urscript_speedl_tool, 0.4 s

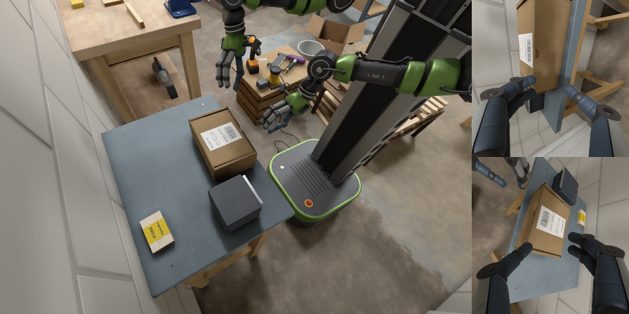R -8 472 559, -12 69 -71, -48 -67 -57, 55, tips 0 -37 146, 12 35 147, -12 35 147. L 120 573 476, -74 53 -42, 46 85 25, 44, tips 0 31 145, 12 -30 147, -12 -30 147. Base. Camera 662, 2 85 53, 100 -2 0

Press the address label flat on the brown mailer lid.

speedl(in_tool([-0.048, 0.130, 0.141, 0.01, 0.26, 0.16]), a=5) # right
rq_move(143) # right
set_thumb([0.000, 0.000, 0.000]) # right
set_index([0.000, 0.000, 0.000]) # right
set_middle([0.000, 0.000, 0.000]) # right
speedl(in_tool([0.000, 0.000, -0.001, 0.00, 0.00, 0.00]), a=5) # left
rq_move(166) # left
set_thumb([0.000, 0.000, 0.000]) # left
set_index([0.000, 0.000, 0.000]) # left
set_middle([0.000, 0.000, 0.000]) # left
set_base([0.000, 0.000, 0.000])
